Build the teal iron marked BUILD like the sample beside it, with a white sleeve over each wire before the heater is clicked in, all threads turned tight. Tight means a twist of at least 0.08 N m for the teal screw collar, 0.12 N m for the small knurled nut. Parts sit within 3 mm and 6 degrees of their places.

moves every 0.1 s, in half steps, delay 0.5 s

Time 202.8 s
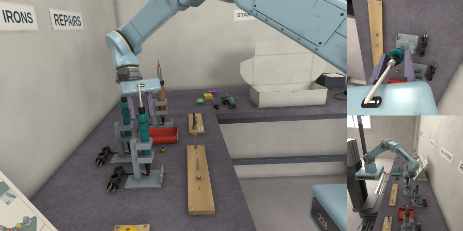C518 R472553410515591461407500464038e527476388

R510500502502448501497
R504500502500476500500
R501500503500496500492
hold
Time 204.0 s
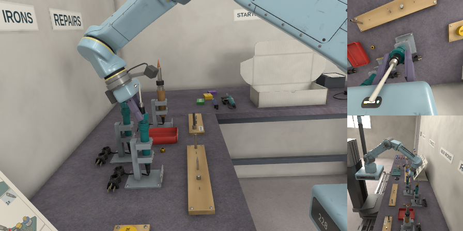C518 R476553409541591495486501401030e523474380

R491500505498588499500
R493500506500586500500
R495500506500584500500
R496500509498586499500
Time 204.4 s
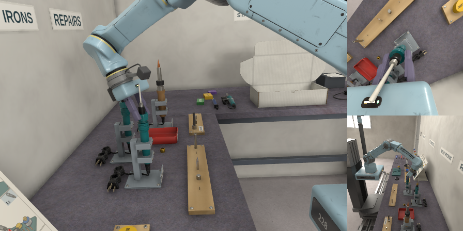C518 R474553409535591478446500416030e523477383

R496500509498588499500
R499500508500586500500
R500500509500586500500
R503500508499586502500
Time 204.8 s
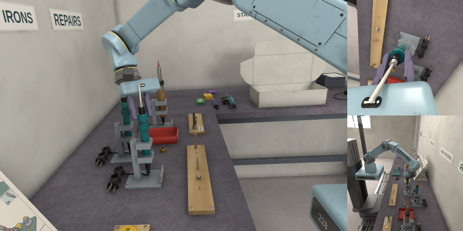C518 R472553411514591461406500465030e527477387

R503500508499586502500
R506500507500586500500
R506500507500586500500
R508500506498586499500
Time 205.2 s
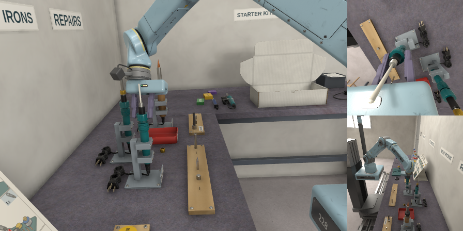C518 R472553413491591459402500521031e532470386

R509500504500586500500e504468451
R510498502500586500500e499472447
R511498500500588500500
R510498498500586500500
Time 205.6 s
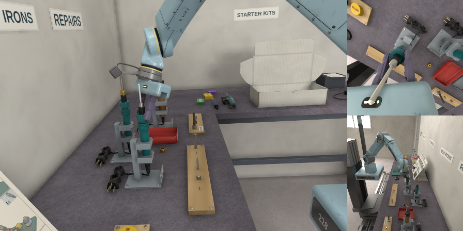C518 R473553415466591475440500580031e535462380

R511498496500584500500
R509498495500582500500
R509500495500578500500
R505500494500564500500
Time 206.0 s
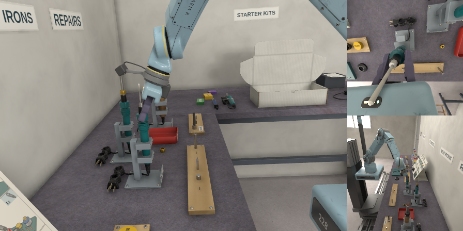C518 R475554416457590500501500600030e536456369

R502498495500546500500
R502498496500520500500
R499498497
hold
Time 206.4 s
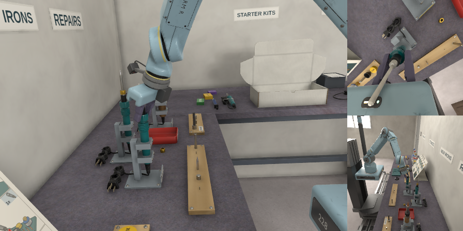C518 R477554416466591524559501581030e529454353

hold
R500498500499500502510
R500498500500496500507
R498500504500474500500
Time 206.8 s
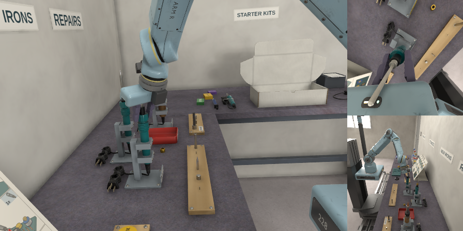C518 R478554415474591532579501561030e521459341

R495500506500450500500
R492500507500432500500
R489500504500424500500
R489498506500414500500
R486500502500404500500
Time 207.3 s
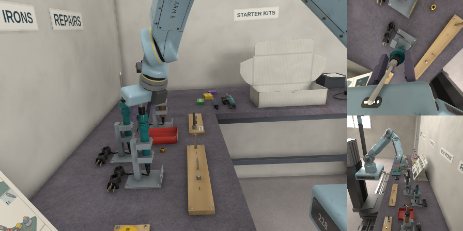C518 R478554415473591532578501562039e521459341

R485500500499398502500
R486502496499398502500
R487500494500398500500
R487502490499398497500
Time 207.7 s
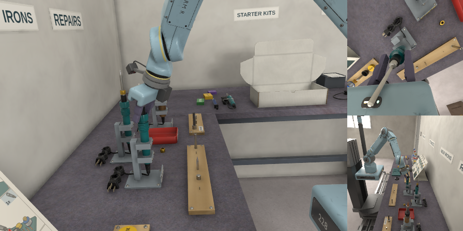C518 R477554416463591520549501587037e531454357

R490502487498398499500
R493502486500398500500
R496500485500398500500
R497502483500398500500
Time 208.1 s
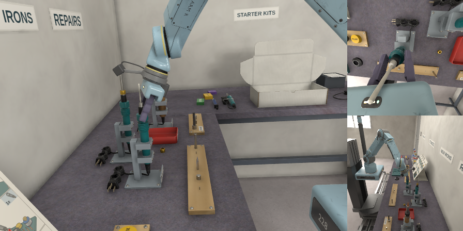C518 R473553416459590487469500595037e536458374

R500502485500398500500
R505500485500398500500
R507500484500400500500
R510502487500400500500
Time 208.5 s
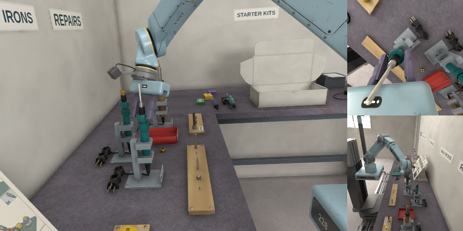C518 R471553414480591463412500547037e533467384

R512502488501396498500
R515500491503396499500
R513500495500406500500e496484479
R513500501500424500500e504482486
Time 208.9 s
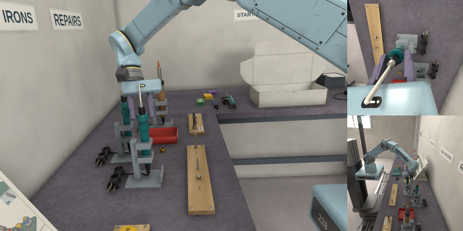C518 R472553411511591459404500473037e527476388

R509500504500448500497
R504498502500476500500
R499500502500496500490
hold
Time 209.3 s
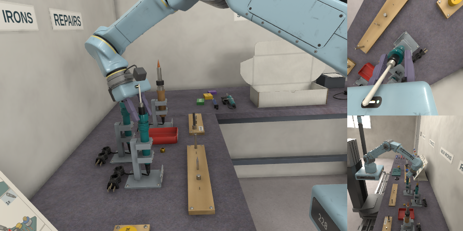C518 R474553408536591479450500414037e523478383

R501500498
hold
R499500497500512500500
R496500498500532500500
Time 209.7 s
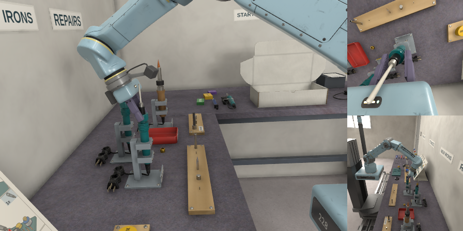C518 R476553408542591495488500401034e523475381

R494500499500556500500
R491500500500574500500
R490500502500584500500
R492500503500588500500
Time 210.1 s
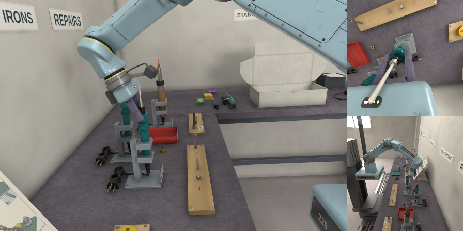C518 R476553409541591495487501401030e523475381

R491500505500586500500
R493500506498586499500
R495500506497588501500
R495500506499586502500e532472508
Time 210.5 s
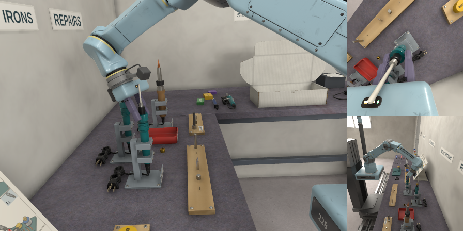C518 R474553409535591478445501416030e523478384

R497500507500588500500
R499500508498586499500
R500500509498586499500
R500498509500586500500
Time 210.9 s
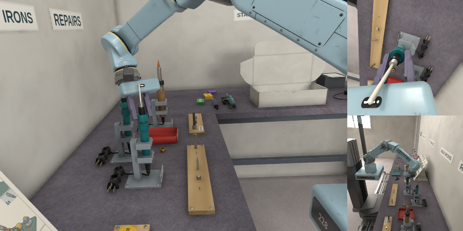C518 R472553411515591461406500465030e526477388

R502498510500586500500
R505498509499586502500
R506498507499588502500
R508498506500586500500
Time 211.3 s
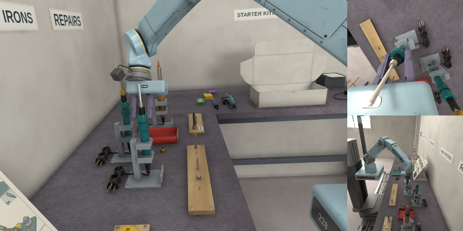C518 R472554413488591460404500529030e532471388

R511498505500586500500
R512498503500586500500
R513498501498586499500
R512498499498584499500
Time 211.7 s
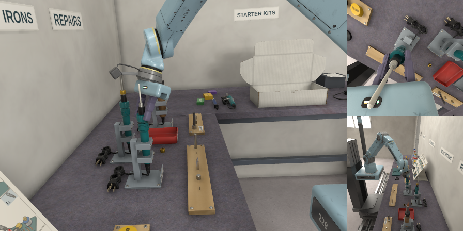C518 R473554415465590475441500581030e536462381

R512498497500582500500
R511498496500580500500
R510498493500576500500
R508498493500564500500
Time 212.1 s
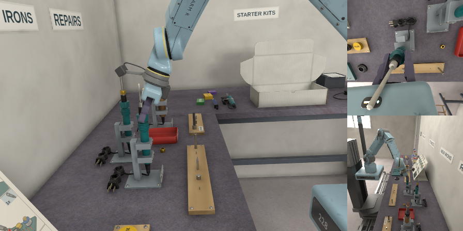C518 R474554416457590497494500600030e536456370

R505496494500546500500e464520442
R502496495500522500500e484510471
R502496496500506500500
hold
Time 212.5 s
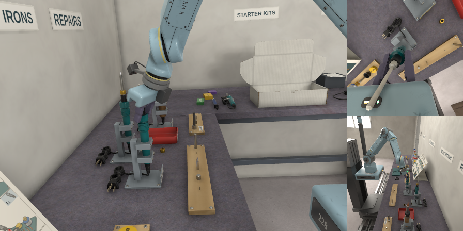C518 R477554416465591524559501581030e529454354

hold
R501496498500498500508
R503498499500494500500
R501498503498472499500
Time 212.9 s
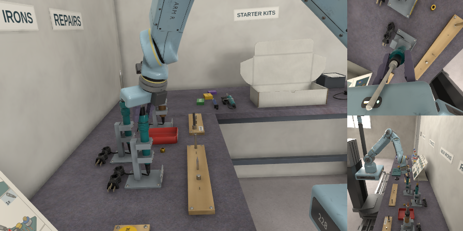C518 R478555415474591533579501561030e522458342

R497500507498448499500
R491500509500434500500
R489498506502426501500
R488498503499418502500
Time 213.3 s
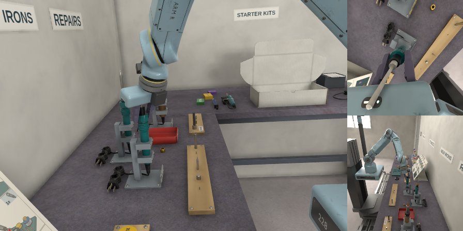C518 R478554415474591533579501561035e521459341

R486500502498406499500
R485500500500400500500
R485502495500396500500
R487502494500398500500
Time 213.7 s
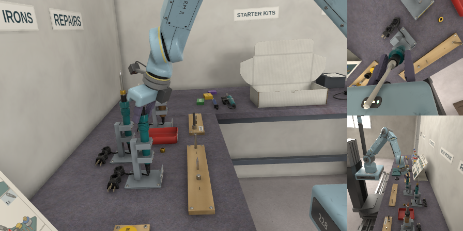C518 R477554416463591521550500587038e529454354

R487502490498398499500
R490502489498396499500
R492502488500396500500
R494502484500398500500
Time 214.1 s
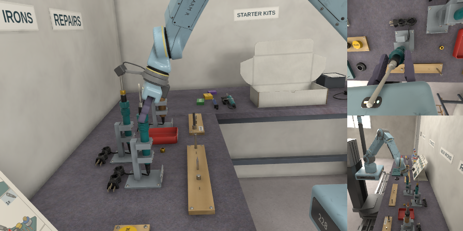C518 R474553416458590492481500598038e537456371

R497500481500400500500
R501500483500398500500
R505502485500396500500
R507502485500398500500
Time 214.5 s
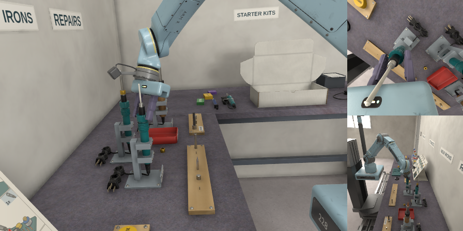C518 R472553414476591465418500557038e535464383

R508500486500398500500
R512500488501398498500
R515500491501398498500
R513500495500406500500
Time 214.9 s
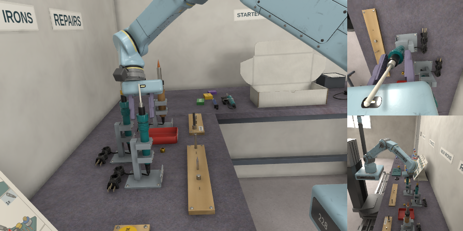C518 R471553411506591458401500484038e530474389

R512500499500422500500
R510500502500446500497e506484492
R505500502500474500500
R501500503502494501490
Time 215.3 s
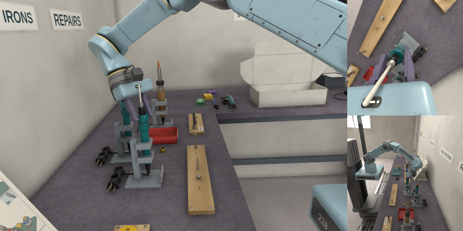C518 R474554408534591475440500420038e524479386

hold
hold
hold
R498500499500510500496
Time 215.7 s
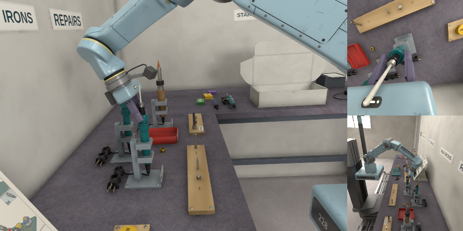C518 R476553408542591494487500401036e523476382

R496500498500530500500
R494500499500550500500
R491500500500568500500
R490500502500576500500
R489500504500582500500
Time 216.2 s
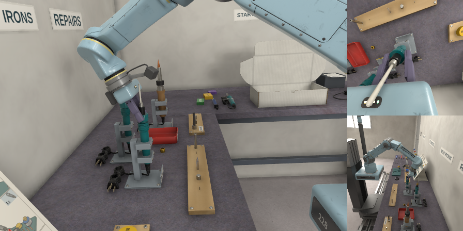C518 R476554409542591496488501401031e523475382

R491500505500582500500
R493500506500580500500
R495500506500578500500
R495500506500580500500
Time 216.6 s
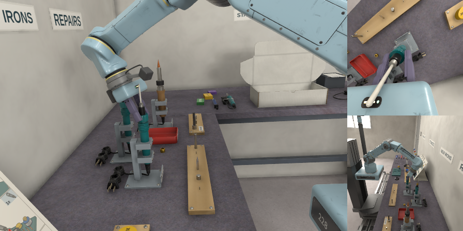C518 R475554409538591482455501411030e523478384

R497500507499582502500e529472504
R499500508497580501500e530470500
R500500509498580499500e528466491
R500500509500580500500
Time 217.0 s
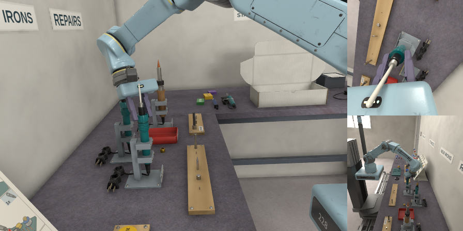C518 R473554410520591463412500453030e526478388

R503500508500582500500
R503500508500578500500
R506500507500580500500
R506500507500580500500
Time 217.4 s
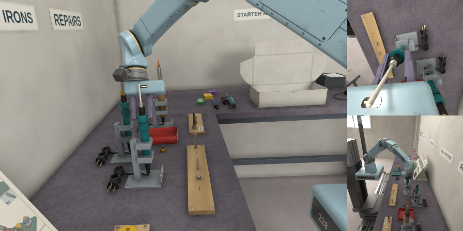C518 R472554412495591458401500512031e532472389

R508498506500578500500
R509498504500580500500
R510498502501574498500
R508498501501562498500
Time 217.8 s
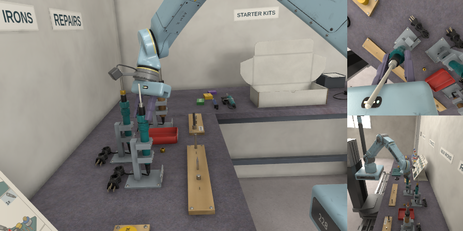C518 R472554414472590468425500566031e536464384

R507498499500552500500
R507498499500546500500
R507498499500542500500
R505498498500538500500
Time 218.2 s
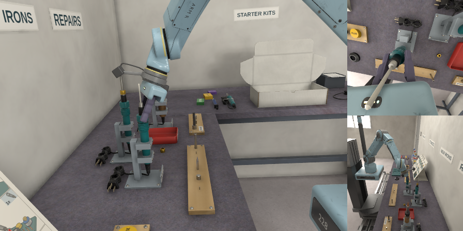C518 R474554416459590486469501595030e537457374

R503498497500534500500
R503498497500528500500
R503498497500518500500
R503498497500508500500
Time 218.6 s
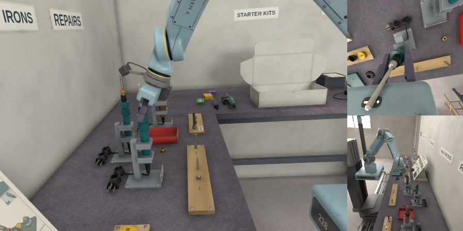C518 R475554416458590507518501598030e535454365

hold
hold
R503498497500510500500
R503498497500524500500
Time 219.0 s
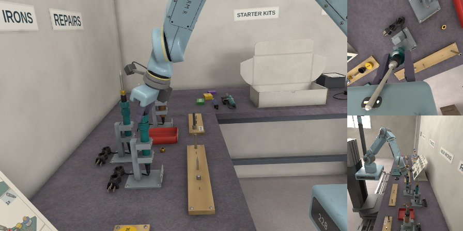C518 R476554416461590517543501590030e532454359

R503500497498526499500e484504471
R502500496498524499500
R502500496500522500500
R502500496500516500500
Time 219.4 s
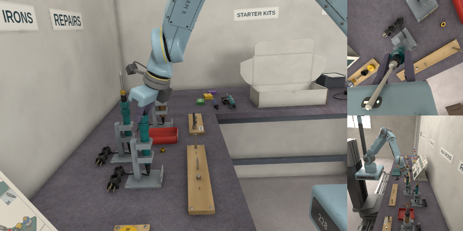C518 R476554416461590519547501588030e532454358

hold
hold
R500500500500500500500
hold
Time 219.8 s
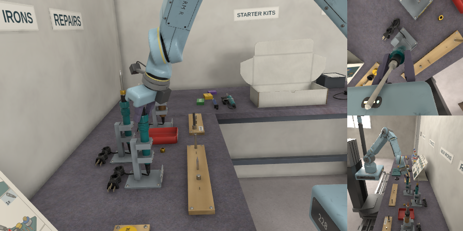C518 R477554416465590525561502579031e528455352

hold
hold
R500500500500500500510
R501500498500500500509
R502500496498500499500
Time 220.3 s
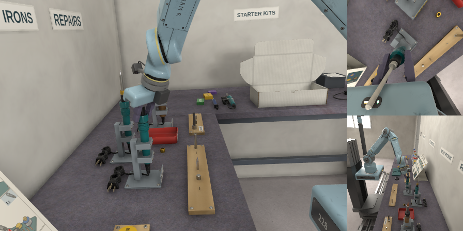C518 R477554416467590528567501574030e527455350

R500500496
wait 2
R512496488
R527490479500498500496
R544478476503490503500
